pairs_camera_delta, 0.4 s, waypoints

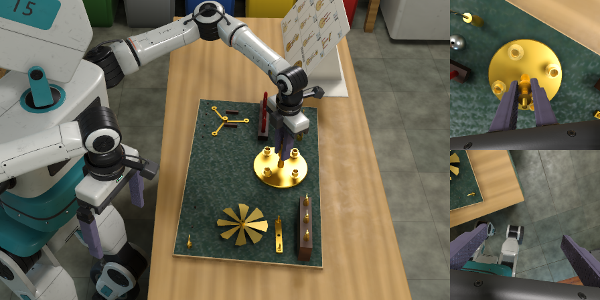R -209 146 1156, -2 69 72, -47 63 -62, 128. L 160 7 1657, -2 69 72, 52 63 -58, 21. Base. Camera 2137, 2 -69 -72

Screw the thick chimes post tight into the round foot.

R: position x=+0 y=+0 z=+0 | L: position x=+1 y=+0 z=+1 rotation rx=-1.3 ry=+37.8 rz=+39.3 grip=-21 | base forward=+0 left=+0 turn_left=+0.0
